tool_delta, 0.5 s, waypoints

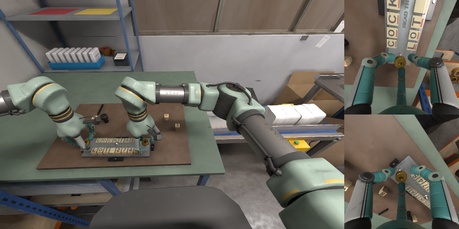R -108 463 307, 0 100 0, -96 0 -29, 39, tips 0 -26 146, 27 15 148, -22 13 147. L -343 462 303, 0 100 0, 61 0 -79, 33, tips 0 24 146, 21 -12 146, -21 -12 146. Base. Head -3 45. Camera 1430, 0 71 71, 100 0 0

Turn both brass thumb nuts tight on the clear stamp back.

R498499498500500491495t500500500i493497498m499500500 L504496474500500483504t500503501i502499501m498499500 B500500500
